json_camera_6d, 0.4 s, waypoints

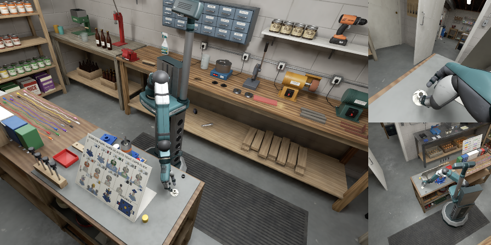R -63 354 1083, 36 82 44, -34 56 -76, 15, tips 15 25 124, 16 68 125, 6 44 74. Base. Camera 1008, 9 -79 -61
{"arm": {"position": [-0.063, 0.354, 1.083], "rotation": [0.872, -0.123, -0.475, -0.336, 0.555, -0.761], "gripper": 0.015, "thumb": [0.015, 0.025, 0.124], "index": [0.016, 0.068, 0.125], "middle": [0.006, 0.044, 0.074]}, "base": [0.000, 0.000, 0.000]}

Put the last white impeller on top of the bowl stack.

{"arm": {"position": [-0.055, 0.379, 1.097], "rotation": [0.873, -0.130, -0.470, -0.329, 0.554, -0.764], "gripper": 0.015, "thumb": [0.015, 0.025, 0.124], "index": [0.016, 0.068, 0.125], "middle": [0.006, 0.044, 0.073]}, "base": [0.000, 0.000, 0.000]}
